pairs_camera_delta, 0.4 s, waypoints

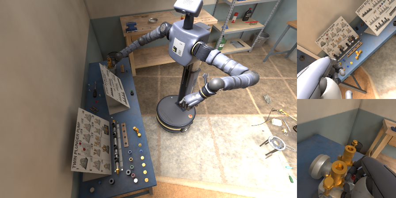R -397 -366 1569, -33 65 69, -30 -76 57, 0, tips 16 35 107, 19 56 109, 7 44 63, -10 42 56, -22 41 51. L 240 49 863, 3 63 77, 100 -7 2, 23, tips 17 -21 106, 16 -73 108, 6 -44 74, -10 -40 66, -21 -39 60. Base. Camera 1860, -4 -63 -77

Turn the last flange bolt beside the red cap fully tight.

R: position x=-1 y=+2 z=+1 rotation rx=+0.1 ry=-0.5 rz=-1.3 grip=+1 thumb thumb_x=+1 thumb_y=+7 thumb_z=-3 index index_x=+1 index_y=-8 index_z=-4 middle middle_x=+0 middle_y=+1 middle_z=+0 ring ring_x=+0 ring_y=+0 ring_z=+0 little little_x=+0 little_y=+0 little_z=+0 | L: position x=-1 y=+0 z=+0 grip=+1 thumb thumb_x=+0 thumb_y=+0 thumb_z=+0 index index_x=+0 index_y=+0 index_z=+0 middle middle_x=+0 middle_y=+0 middle_z=+0 ring ring_x=+0 ring_y=+0 ring_z=+0 little little_x=+0 little_y=+0 little_z=+0
